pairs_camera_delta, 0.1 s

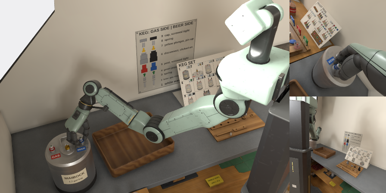R -301 205 1475, 3 77 64, -70 47 -54, 18, tips 19 36 149, 31 73 150, 8 74 150, -13 48 74. Base. Camera 2115, -3 -77 -64

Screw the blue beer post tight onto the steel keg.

position x=+0 y=+0 z=+0 rotation rx=+0.6 ry=+15.6 rz=+13.0 grip=-15 thumb thumb_x=+2 thumb_y=+10 thumb_z=-3 index index_x=-2 index_y=-7 index_z=-2 middle middle_x=+0 middle_y=-5 middle_z=-2 ring ring_x=+0 ring_y=+1 ring_z=-3 | base forward=+0 left=+0 turn_left=+0.0
